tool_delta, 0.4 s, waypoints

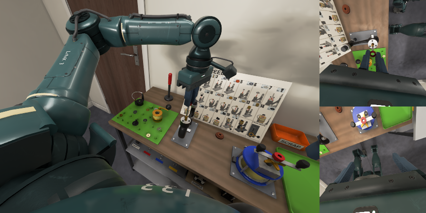R 296 165 52, 0 100 0, 80 0 -60, 110. L 109 243 317, 0 100 0, -78 0 -63, 17. Base. Head 37 40. Camera 482, 0 64 77, 100 0 0

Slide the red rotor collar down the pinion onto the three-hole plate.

R500500500 L500500532501501499483 B500500500 E499500
